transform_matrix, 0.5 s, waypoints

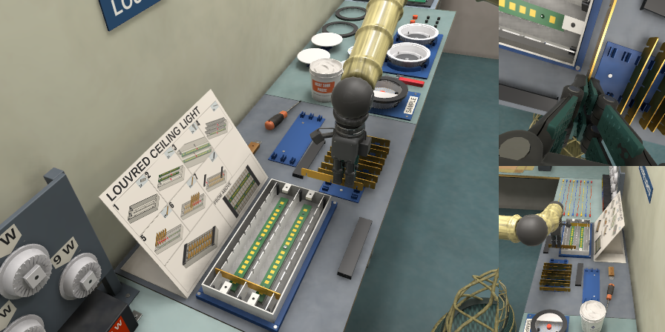R 603 -20 99, 0 0 -100, -12 -99 0, 1. Camera 515 742 812, 31 -69 -66, -94 -34 -8
matrix: 0.993 -0.116 0.000 0.603 -0.116 -0.993 -0.002 -0.020 0.000 0.002 -1.000 0.099; gripper: 0.001

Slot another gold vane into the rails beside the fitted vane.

matrix: 0.993 -0.116 0.006 0.674 -0.117 -0.993 0.003 0.164 0.006 -0.004 -1.000 0.100; gripper: 0.000
